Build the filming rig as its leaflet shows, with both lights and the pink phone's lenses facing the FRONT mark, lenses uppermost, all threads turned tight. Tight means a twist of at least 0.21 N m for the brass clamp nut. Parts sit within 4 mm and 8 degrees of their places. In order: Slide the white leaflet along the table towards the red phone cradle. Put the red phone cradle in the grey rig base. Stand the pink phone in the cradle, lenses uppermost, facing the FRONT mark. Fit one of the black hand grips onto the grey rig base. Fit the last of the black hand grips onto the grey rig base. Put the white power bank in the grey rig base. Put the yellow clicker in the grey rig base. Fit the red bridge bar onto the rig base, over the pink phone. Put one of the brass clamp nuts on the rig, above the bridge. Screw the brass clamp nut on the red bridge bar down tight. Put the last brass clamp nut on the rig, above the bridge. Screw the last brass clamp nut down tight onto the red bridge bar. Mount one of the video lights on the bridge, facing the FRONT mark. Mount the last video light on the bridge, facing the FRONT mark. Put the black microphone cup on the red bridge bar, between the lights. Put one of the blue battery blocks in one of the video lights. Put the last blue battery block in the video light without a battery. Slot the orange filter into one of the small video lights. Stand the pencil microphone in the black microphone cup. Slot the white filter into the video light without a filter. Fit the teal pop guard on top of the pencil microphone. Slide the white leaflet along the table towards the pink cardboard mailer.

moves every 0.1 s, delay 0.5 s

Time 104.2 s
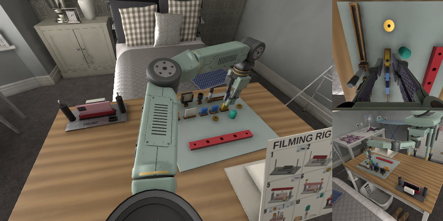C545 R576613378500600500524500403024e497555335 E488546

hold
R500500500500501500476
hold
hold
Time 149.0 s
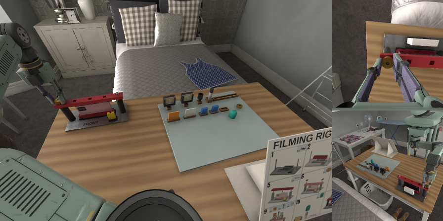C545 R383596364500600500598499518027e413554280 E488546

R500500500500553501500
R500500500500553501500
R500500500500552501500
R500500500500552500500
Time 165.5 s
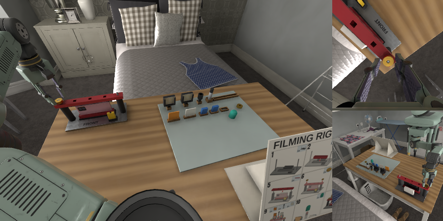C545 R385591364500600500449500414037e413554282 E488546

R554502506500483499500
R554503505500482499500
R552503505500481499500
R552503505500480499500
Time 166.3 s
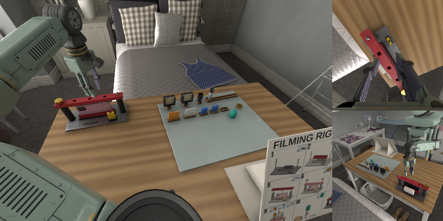C545 R428586367499600500470500405041e415546281 E488546

R552505505500480499500e514498522
R553505506500480500500e514504525
R551506506500481500500e516502525
R552506505501481500500
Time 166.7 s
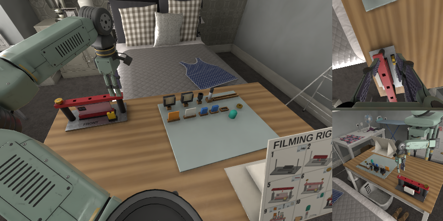C545 R450587369499600500499500400041e420543286 E488546

R551506505501480500500e520501525
R552506505500480499500e521509529
R552507506500480499500e525505528
R552506505500481500500e529497525
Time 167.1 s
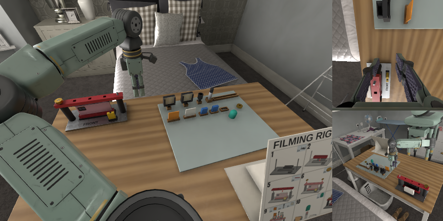C545 R469589371499600500523500403041e426542295 E488546

R553506505501481500500e530503526
R551506505501481499500e530509527
R551508505500480499500e532508525
R551507505500480500500
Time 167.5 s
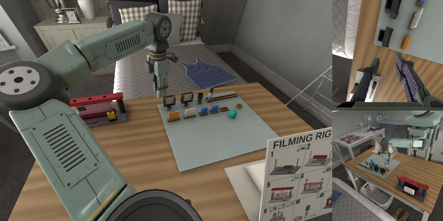C545 R494592373499600500553500415041e435543307 E488546

R553508505501481500500
R552508506501481500500
R552509506501480499500
R551509505500480499500
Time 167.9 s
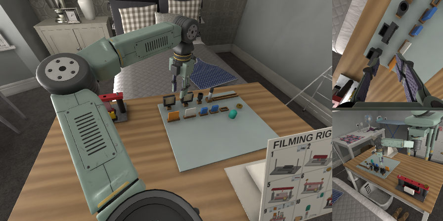C545 R516595375499600500575500433041e448544318 E488546

R552509505500481500500
R551510505501481500500
R550511505501482500500
R548511505501485499500
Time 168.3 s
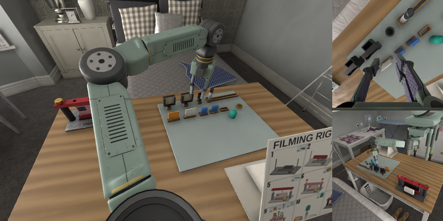C545 R538598377499600499590501457041e464544326 E488546

R547512505501491499500
R545513505
R543515505
R542517505
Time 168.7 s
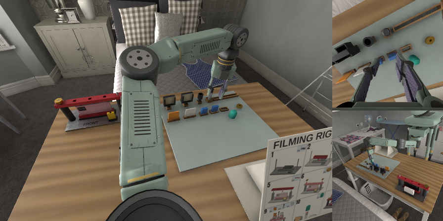C545 R560602378499600499599501485041e484546332 E488546

R538523504
R530527503
R517519503
R505507502
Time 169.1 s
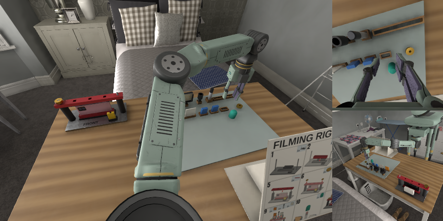C545 R580607380500600499600500500041e504551333 E488546

R500500501
hold
R500501500
R500507501
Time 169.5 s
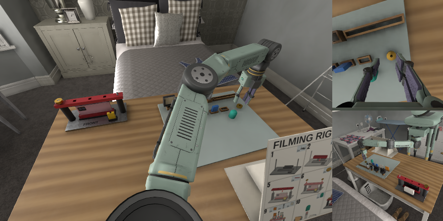C545 R596616381500600499600500500041e522558331 E488546

R500513501
R501516501
R500514500
R500508500501500500500
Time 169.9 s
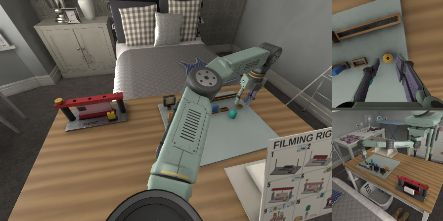C545 R598618382500600500600500499041e523560331 E488546

hold
hold
R500500500500500500477
R500500500
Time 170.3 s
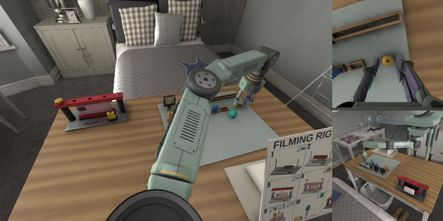C545 R598623382500600499600500499041e523562331 E488546

hold
hold
hold
hold
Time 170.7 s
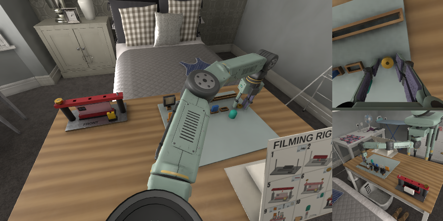C545 R598625382500600500600500499041e522562332 E488546

hold
hold
hold
hold
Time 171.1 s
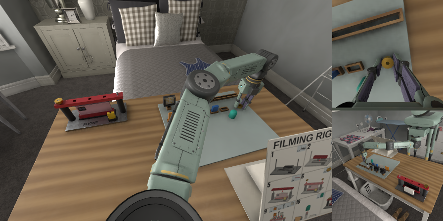C545 R598625382500600500600500499028e523563332 E488546

R496487500
R489474500
R474466499
R461469497
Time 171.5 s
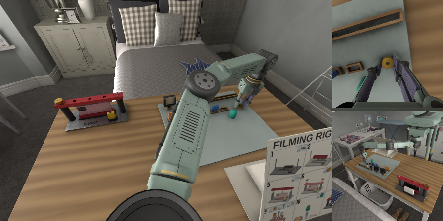C545 R598625382500600500600500499027e523563332 E488546

R454474498499497500500
R454479498499493500500
R460485497499488500500
R464488497499483500500
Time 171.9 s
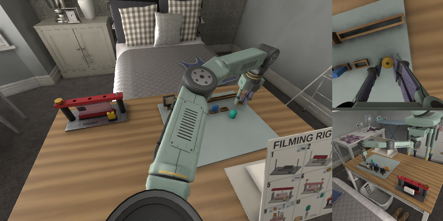C545 R594618382500600501600500499027e520559332 E488546

R466490498499481501500
R467491498499480501500
R467491498499480500500e470498496
R467492498499481500500e470502497
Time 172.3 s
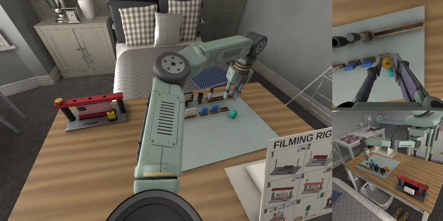C545 R578608381500600501600500504027e501551333 E488546

R466493499500480500500e470498494
R467493499500480500500e472499494
R467492498499481500500e472504494
R467493498499481500500e474502493
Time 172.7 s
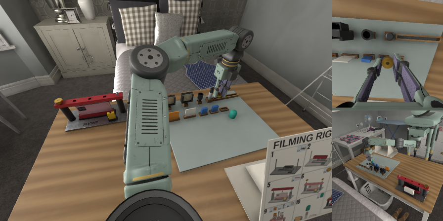C545 R562603381500600501594500533027e487545332 E488546

R467494498500481501500
R467493498500480501500
R467493498499480500500
R466494498499480500500e475500489
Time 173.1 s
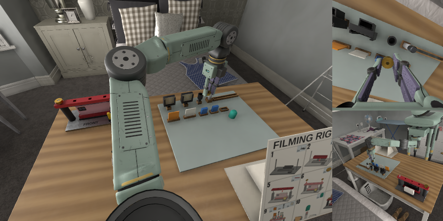C545 R547600380500600501581499559027e474545330 E488546

R466494498500481500500e475507491
R467494498500481500500e477504489
R467494499499481500500
R466494498499480500500
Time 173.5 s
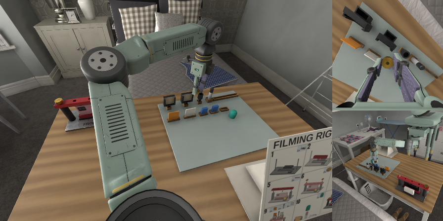C545 R533597379500600501560500580027e463544326 E488546

R466494498500480501500
R466494498500480501500
R467495498500481500500
R466495498500481500500
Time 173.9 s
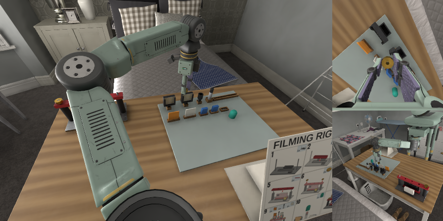C545 R521595379500600501539499592027e452545321 E488546

R466495498500481500500
R467495498499480500500
R467495498499480500500
R467495499500481500500
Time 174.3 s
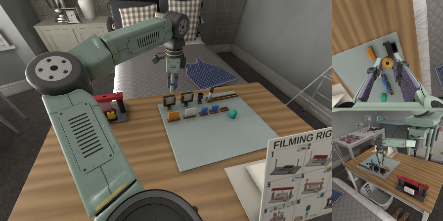C545 R505592378500600500506500600027e444542314 E488546

R465496499500481501500e487498485
R466496498500481501500
R466496498500480500500
R466496498500480500500
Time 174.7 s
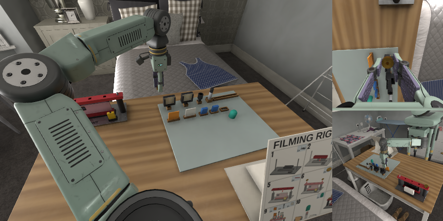C545 R492590378500600500481500598027e437539307 E488546

R467497498500482500500
R465498498500483500500
R461498498500490500500
R456500498
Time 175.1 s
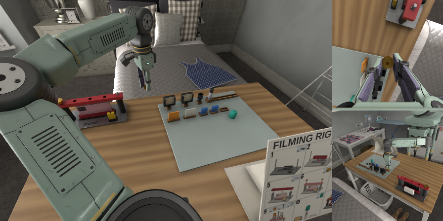C545 R476589377500600500451500587027e432538300 E488546

R457507498
R462512498500500501500
R476509498
hold
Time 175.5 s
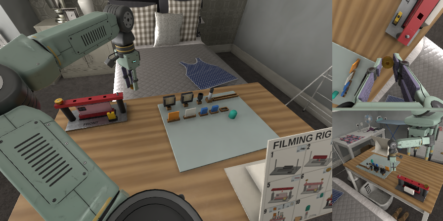C545 R461587377500600500430500572027e428537294 E488546

hold
hold
R500504501
R500508501
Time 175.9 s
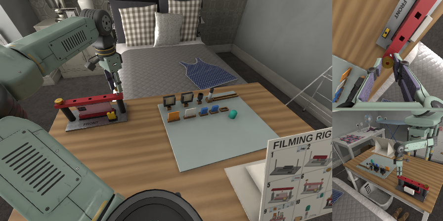C545 R444590376500600500429500571027e423539289 E488546

R500508501
R500506500
R500504500
hold
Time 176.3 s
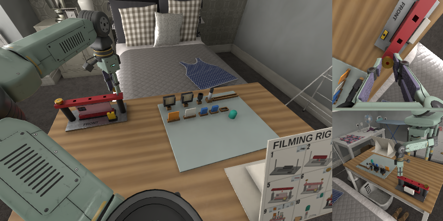C545 R443591376500600500430499571027e422540288 E488546

hold
hold
hold
hold
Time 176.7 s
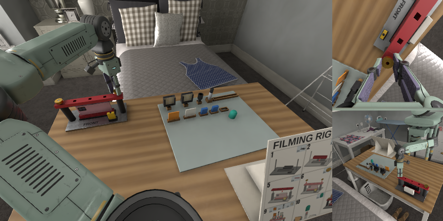C545 R443594376499600500430499571027e422541289 E488546

R500499499
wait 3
R500503500
R500506500499501499500
R500506500499507499500
R501503499500515499500
R501503499500532499500
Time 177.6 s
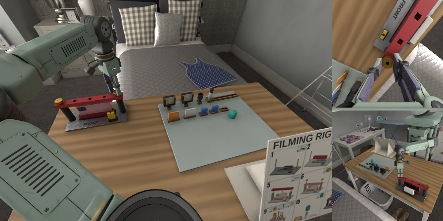C545 R443594376500600500429499571027e422541289 E488546

R500503499500547500500e495515503
R500503499499553500500
R500503499499555500500
R500503499500556500500
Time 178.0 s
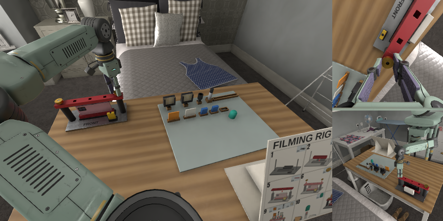C545 R443595377500600500434500575027e422542289 E488546

R500503499499555500500
R500503499499556500500
R500503499500556500500
R500503499499556500500
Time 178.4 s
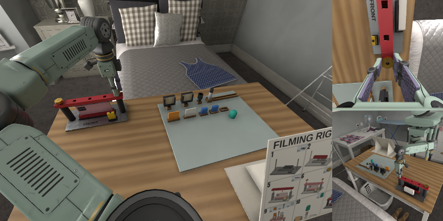C545 R443595376500600500495500600027e420546290 E488546

R500503499499556500500
R500503499499556500500
R500503499499556500500e499503500
R500503499500556500500e499498497
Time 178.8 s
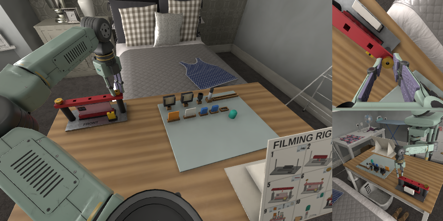C545 R443595377500600500568500573027e419550291 E488546

R500503499500556500500
R500503499499556501500
R500503499499557501500
R500503499500555500500e500497499
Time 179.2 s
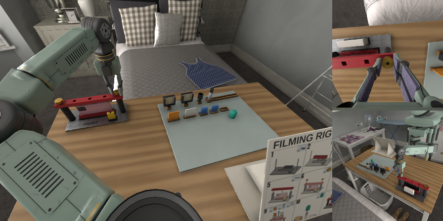C545 R443595377500600500600500502027e418554292 E488546

R500503499500555500500
R500503499500556501500
R500503500500556500500
R500503500500555500500e500499499
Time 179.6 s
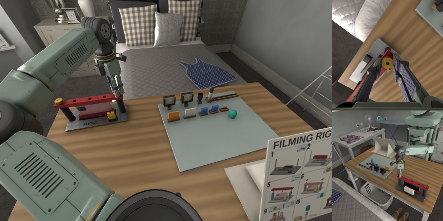C545 R443595376500600500570501429027e418554292 E488546

R500503500500555500500e501493498
R500503500500555500500
R500503500500556500500
R500503500500555500500
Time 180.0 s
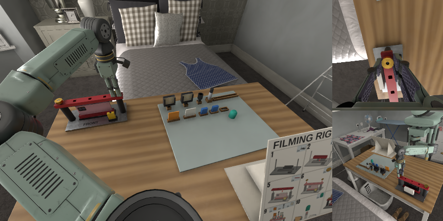C545 R443595376500600501497501400027e418555292 E488546

R500503500500554500500
R500503500500545500500
R500503500500533500500
R500503500500518500500
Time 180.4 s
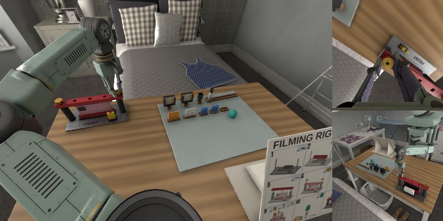C545 R443595376500600500426501432027e418554292 E488546

R500503500500507500500
hold
hold
R500501500500496500510
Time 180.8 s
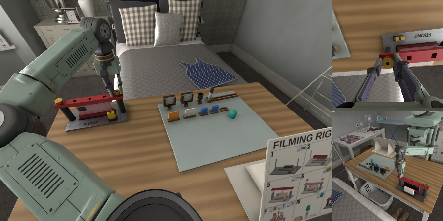C545 R443595376501600500400501495027e418557293 E488546

R500500500500488500500
R500499500500471500500
R500498499500454500500
R500499500500446500500
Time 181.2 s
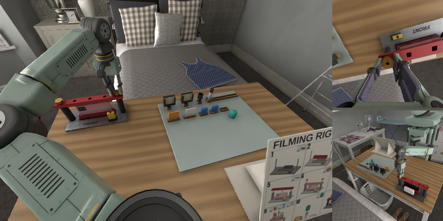C545 R443595377501600500400501506027e418557293 E488546

R500500500500445500500
R500500500500445500500
R500500500500444500500
R500500500500445500500
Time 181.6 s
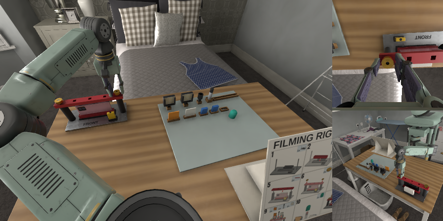C545 R443595376500600500403500476037e418557292 E488546

R500500500500444500500
R500500500500444500500
R499500500500445500500
R500500500500444500500
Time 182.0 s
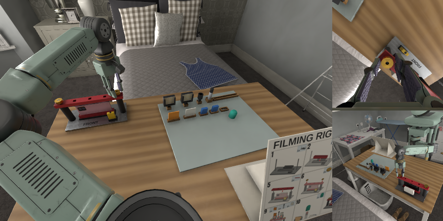C545 R443595376500600500451500413037e418553291 E488546

R500500500500445500500
R500500500500445500500
R499500500500445501500
R500500500500444500500e500498499
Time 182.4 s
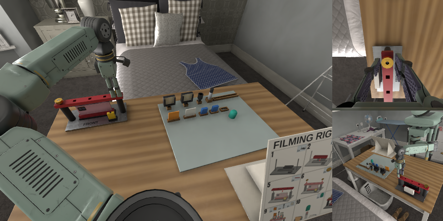C545 R443595376500600500530500404037e419549290 E488546

R500500500501444500500
R500500500500445500500e501498499
R500500499500444500500e500502501
R501500500500443500500
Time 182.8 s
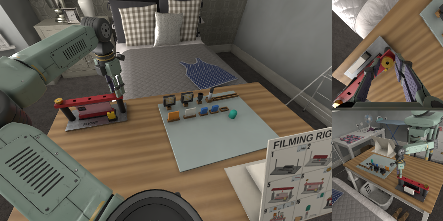C545 R443595376500600500590500456037e421545290 E488546

R500500500500444500500e501497500
R500499500500443500500e499502501
R500500500500445500500
R500501500500445500500e500501500
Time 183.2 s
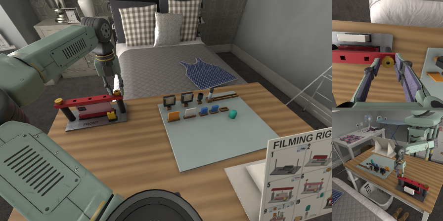C545 R443595376500600500593500535037e421543289 E488546

R501500500500445500500e499503501
R500500500500445500500
R500500500500446500500
R500500500500452500500
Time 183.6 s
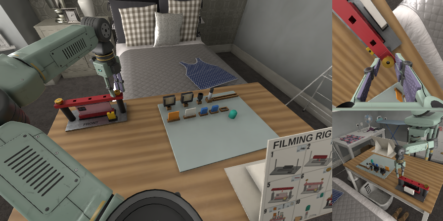C545 R443595376500600500537500593037e421544289 E488546

R500500500500463500463
R500500500500477500500
R500500500500490500500
R500500500500502500500
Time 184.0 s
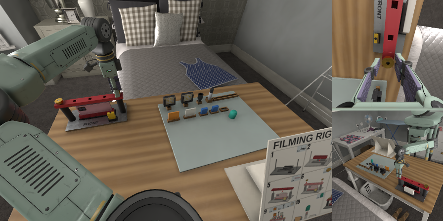C545 R443595376500600500459500591037e421543289 E488546

R500500500500514500500
R500500500500531500500
R500500500500545499500
R501500500500551499500e494516503
